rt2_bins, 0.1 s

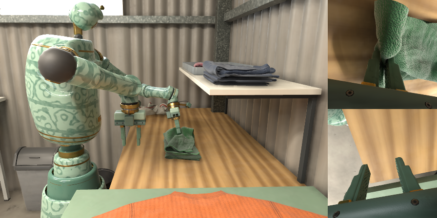R 342 -309 892, 1 0 -100, 100 -1 1, 43. L 553 45 813, 18 -41 -89, -8 -91 40, 10. Base. Camera 441 -1188 1229, 3 97 -23, 100 -3 0

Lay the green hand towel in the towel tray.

0 128 128 128 128 128 128 155 123 130 140 128 127 130 243 128 128 128
